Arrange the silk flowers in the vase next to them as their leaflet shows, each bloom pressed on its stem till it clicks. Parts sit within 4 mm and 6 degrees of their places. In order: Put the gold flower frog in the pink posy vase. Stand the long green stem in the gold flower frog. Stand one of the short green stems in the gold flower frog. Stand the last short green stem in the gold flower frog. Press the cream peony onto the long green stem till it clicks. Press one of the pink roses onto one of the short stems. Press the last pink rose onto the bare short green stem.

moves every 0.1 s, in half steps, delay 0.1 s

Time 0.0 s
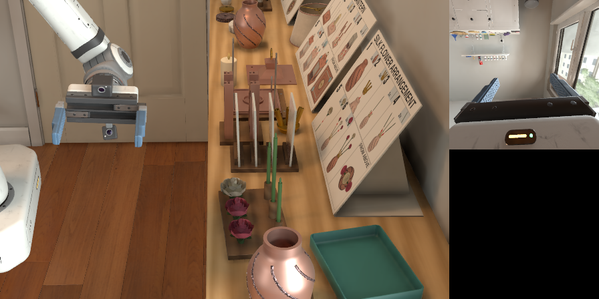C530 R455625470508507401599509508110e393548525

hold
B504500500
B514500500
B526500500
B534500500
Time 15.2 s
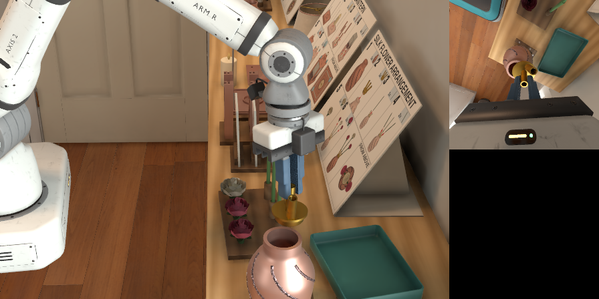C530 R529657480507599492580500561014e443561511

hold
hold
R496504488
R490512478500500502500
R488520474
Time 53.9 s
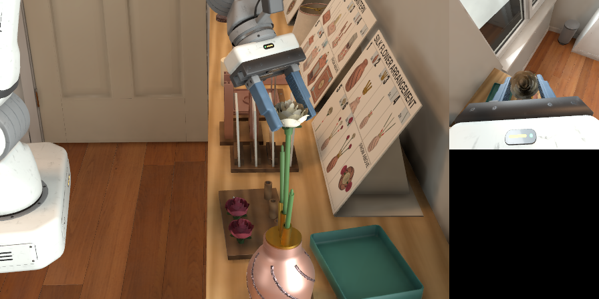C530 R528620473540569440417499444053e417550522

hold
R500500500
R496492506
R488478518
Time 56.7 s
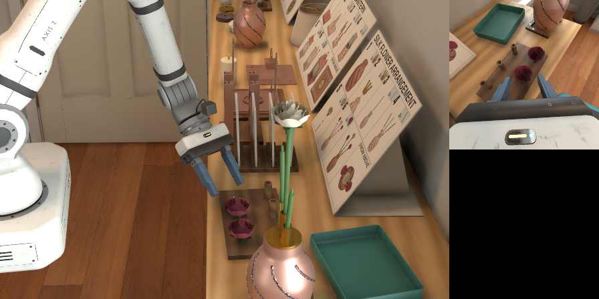C530 R503697544546569444423499436058e448569560

R498502502
hold
hold
R510510486
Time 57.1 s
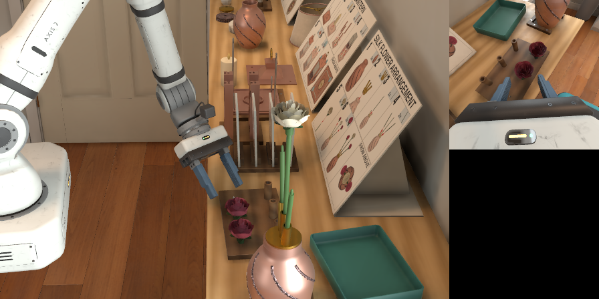C530 R503698545546570445424499435058e448569560

R520522474
R526530466
R528528468
R524524472
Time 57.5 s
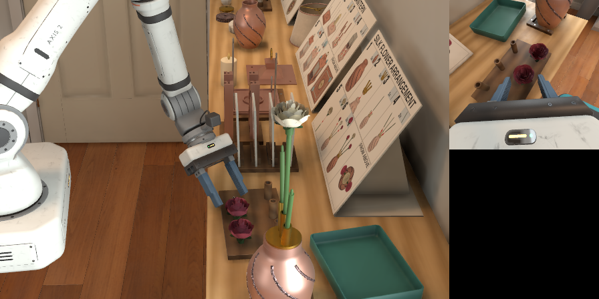C530 R507702540546570445424499435058e455573558

R520520476
R512512486
hold
hold
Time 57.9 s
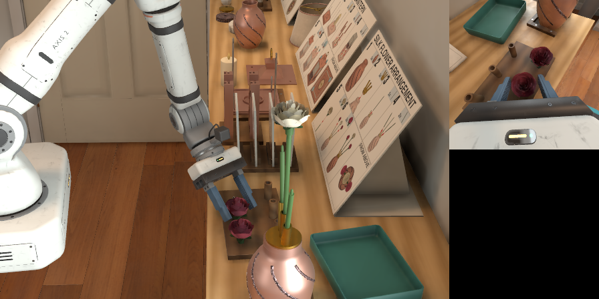C530 R511706536546570445424499435058e458576556

hold
R500498500500502498460
R500496500500502498460
R500498500500500500460
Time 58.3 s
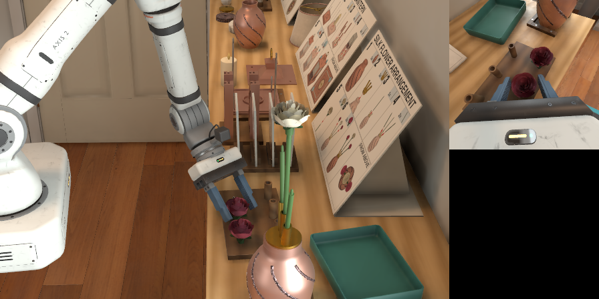C530 R511706536546569445423500436049e458576556

R498498500500500500460
R498500500500500500490
R500496500500500500490
R500482500500500500490
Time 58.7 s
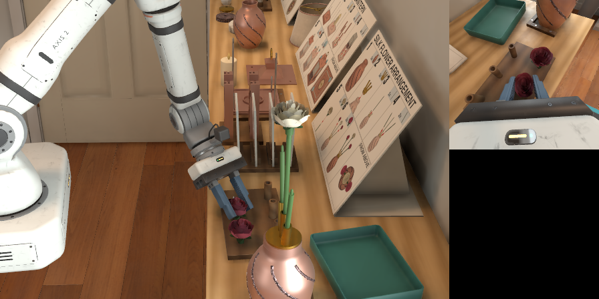C530 R511705536546569445424500436037e458575556

R500462498500500500490
R504438488498498500490
R510420474496498500490
R516410460492498500490
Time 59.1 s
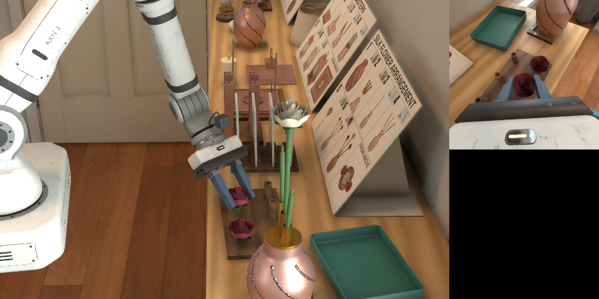C530 R512694534547569444424499435042e450568551

R520406450488498500490
R524404446486496500490
R524402444484494500490
R524402444484494500500
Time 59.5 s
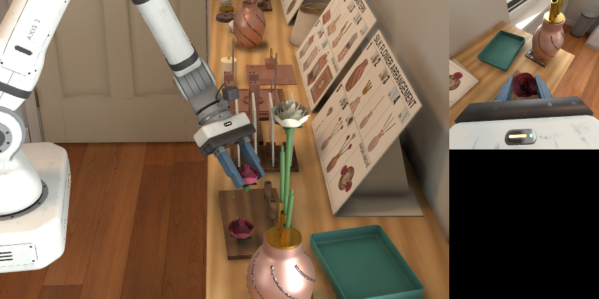C530 R516674523548564440426493433045e439559542

R524402444484496500500
R524402444484496500500
R524402446482494500500
R524404446482494500500
